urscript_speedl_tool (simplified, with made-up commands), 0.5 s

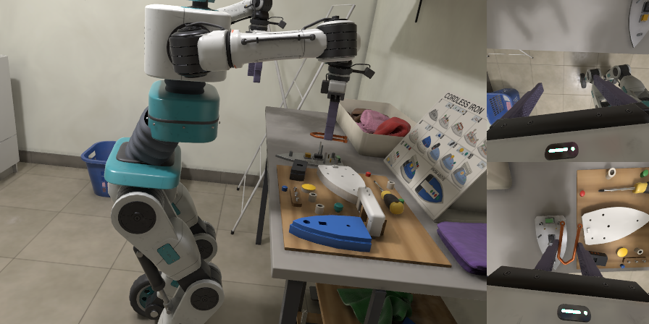R 296 337 1179, 0 100 -1, -22 -1 -98, 47. L 63 240 1530, 0 100 0, 14 0 -99, 128. Base. Camera 451, 4 36 93, 100 -10 0

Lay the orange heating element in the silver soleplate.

right: speedl(in_tool([-0.055, -0.099, 0.048, 0.00, -0.01, -0.33]), a=5)
right: rq_move(182)
left: speedl(in_tool([0.000, 0.000, 0.000, 0.00, 0.00, 0.00]), a=5)
left: rq_move(0)
set_base([0.000, 0.000, 0.000])
